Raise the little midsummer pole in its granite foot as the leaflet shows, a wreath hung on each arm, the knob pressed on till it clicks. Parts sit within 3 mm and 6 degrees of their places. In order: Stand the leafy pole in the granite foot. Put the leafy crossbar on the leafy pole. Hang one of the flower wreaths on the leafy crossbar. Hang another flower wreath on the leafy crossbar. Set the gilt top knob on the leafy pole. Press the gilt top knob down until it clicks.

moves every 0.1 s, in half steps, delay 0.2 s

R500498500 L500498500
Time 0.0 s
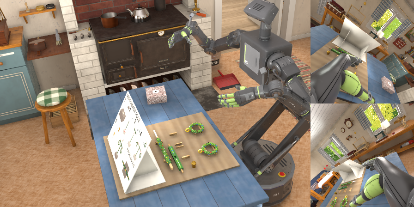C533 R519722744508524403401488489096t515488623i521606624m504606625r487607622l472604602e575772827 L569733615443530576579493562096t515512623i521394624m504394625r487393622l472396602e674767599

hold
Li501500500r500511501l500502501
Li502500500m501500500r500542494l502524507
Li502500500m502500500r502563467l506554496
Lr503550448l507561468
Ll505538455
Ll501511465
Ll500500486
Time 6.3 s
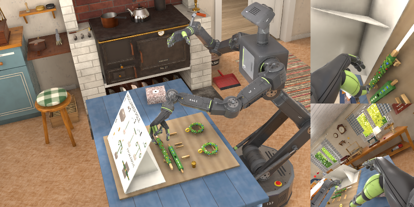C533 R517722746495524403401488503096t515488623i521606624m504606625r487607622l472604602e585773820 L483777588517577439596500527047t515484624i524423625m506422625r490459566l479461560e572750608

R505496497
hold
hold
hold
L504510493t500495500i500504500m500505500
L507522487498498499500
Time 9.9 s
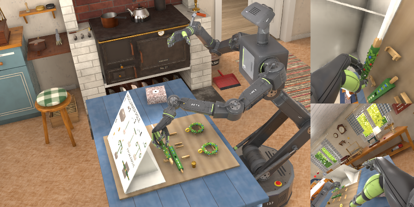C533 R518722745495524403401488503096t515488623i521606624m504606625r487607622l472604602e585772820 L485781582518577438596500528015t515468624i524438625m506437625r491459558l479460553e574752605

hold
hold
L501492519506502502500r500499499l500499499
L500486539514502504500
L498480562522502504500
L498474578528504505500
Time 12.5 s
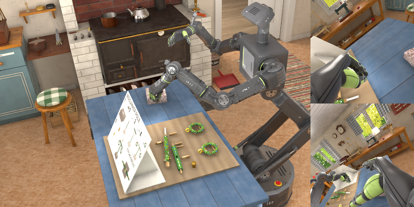C533 R519722749492525403401489505096t515488623i521606624m504606625r487607622l472604602e590772823 L479762660502599514599497513000t515456624i524448625m506448625r490460564l479461558e563752627

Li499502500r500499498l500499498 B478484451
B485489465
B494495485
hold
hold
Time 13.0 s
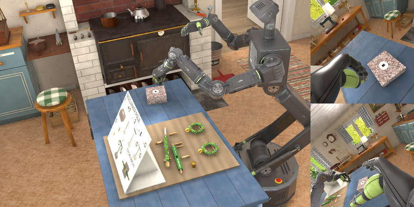C533 R541721781475524406403488523096t515488623i521606624m504606625r487607622l472604602e621772839 L485761700503599513600497495000t515457624i524448626m506448625r490459560l479460555e560752651

hold
hold
hold
hold
hold
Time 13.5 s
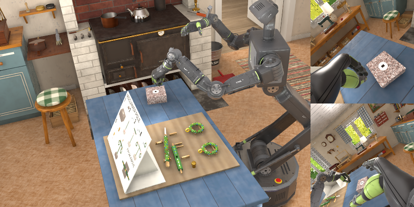C533 R540722780475524406403488523096t515488623i521606624m504606625r487607622l472604602e621772839 L484762699504599513600497495000t515457624i523448626m506448625r490459560l479460554e560752651

hold
L501498496
L503498495t500497499m500501499
L504500478496500501500t500504500i501495500m500495500r500500501l500500501
L504504455489500501500t500517501i502484501m500485501r500501504l500501502
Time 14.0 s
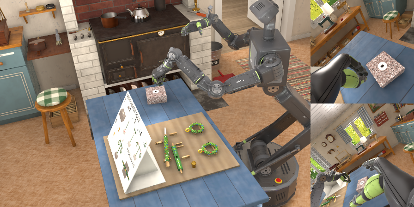C533 R540722780475524406403488523096t515488623i521606624m504606625r487607622l472604602e621772839 L484762699504599513600497495000t515457624i523448626m506448625r490459560l479460554e560751651

L504508431485498500500t500525501i501480501m500482501r500501505l501502503
L505510412481498501500t500523500i500480499m500480500l500502503
L506512400477498500500i499488499l500500502
L505514396475500500500
L505514396475500502500l500499501
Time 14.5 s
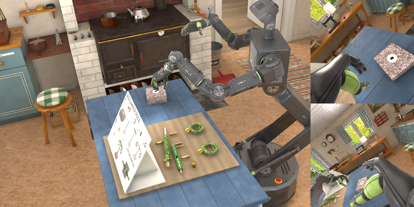C533 R540722780475524406403488523096t515488623i521606624m504606625r487607622l472604602e621772839 L485763686503600503600497496035t515479625i525428626m507429626r491460565l479462558e562752644

L505514396477498502500
L505514394477498502500l500500501
L505514394475498502500
L505514394475498502500
L505514396477498500500e525494453
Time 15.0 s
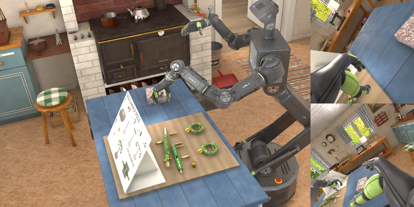C533 R540722780475524406403488523096t515488623i521606624m504606625r487607622l472604602e621772839 L486767657502598480600498498047t515485624i524422625m507422625r490460565l479461559e567754630

L505514396477500500500
L505514396475500502500
L505516396475498502500
L505516396475498502500
L503514393477498502500
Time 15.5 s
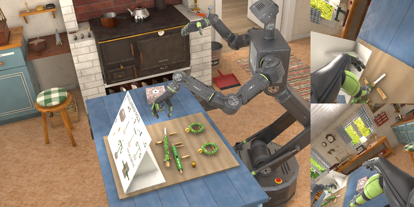C533 R540722780475524406403488523096t515488623i521606624m504606625r487607622l472604602e621772839 L486772628501591459600498499047t515485624i524422625m507422625r490460565l479461560e574753617

L505514396477498502500
L505514404477498502500
L504512414479500503500
L503510433485500502500
L505506452489500501500
